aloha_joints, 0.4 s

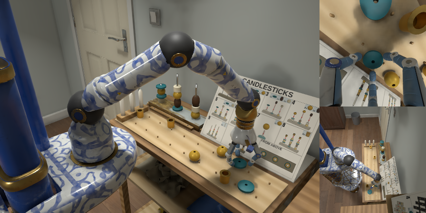R joints 54 51 25 89 -27 46 -123, 478 -313 36, 0 0 -100, -26 96 0, 57, tips 0 -37 146, 31 18 146, -31 18 146. Torso joints 501. Base. Camera -252 -702 688, 58 66 -47, 74 -67 -4
[0.937, 0.890, 0.436, 1.551, -0.474, 0.809, -2.149, 0.40, 0.000, -0.037, 0.146, 0.031, 0.018, 0.146, -0.031, 0.018, 0.146, 0.501, 0.000, 0.000, 0.000]

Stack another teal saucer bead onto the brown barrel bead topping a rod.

[0.933, 0.903, 0.428, 1.556, -0.481, 0.789, -2.142, 0.39, 0.000, -0.035, 0.147, 0.030, 0.018, 0.147, -0.030, 0.017, 0.147, 0.501, 0.000, 0.000, 0.000]
